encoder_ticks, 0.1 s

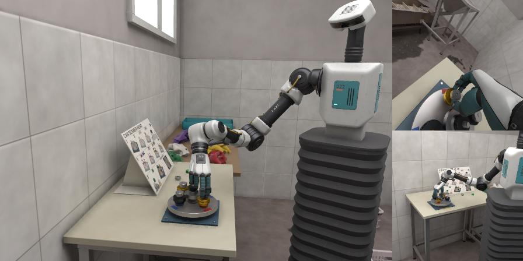R joints 19 32 91 54 -81 -36, 504 -358 949, -1 -1 -100, 78 62 -1, 23, tips 13 29 124, 24 67 125, 6 67 125, -10 40 61, -21 40 56. Torso joints 450. Base. Camera 1339 198 1379, -80 -57 -20, -58 81 2
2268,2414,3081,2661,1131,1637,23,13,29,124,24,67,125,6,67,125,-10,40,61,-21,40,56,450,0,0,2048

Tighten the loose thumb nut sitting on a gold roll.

2202,2358,3173,2414,1192,1979,8,16,39,121,23,63,125,6,61,123,-10,40,58,-21,40,54,450,0,0,2048
